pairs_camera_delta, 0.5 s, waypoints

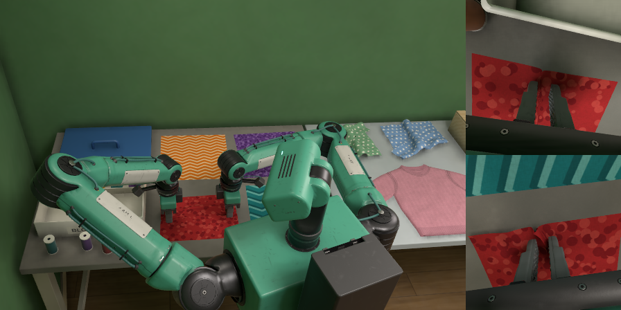R -13 186 1498, -5 75 66, 15 65 -74, 15. L -207 199 1469, -6 75 65, -15 -65 74, 16. Base. Camera 1136, 5 -75 -66

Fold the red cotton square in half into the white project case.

R: position x=-1 y=+0 z=+1 rotation rx=-0.1 ry=+0.0 rz=+0.1 grip=-3 | L: position x=-1 y=+3 z=+3 rotation rx=+0.0 ry=+0.0 rz=+0.0 grip=-4
